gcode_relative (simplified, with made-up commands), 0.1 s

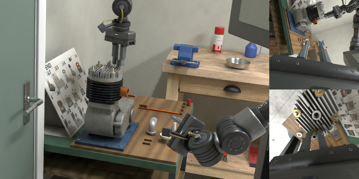R 581 -182 1121, 1 0 -100, 53 -85 0, 22. L 536 224 1031, 1 -100 -9, -53 -8 84, 30. Base. Camera 1111 1360 1542, -35 -89 -31, -94 34 8

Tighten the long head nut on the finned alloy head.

T1 G91 G1 X0.3 Y0.6 Z0.3 A-0.1 B-0.1 C11.2 S22.1
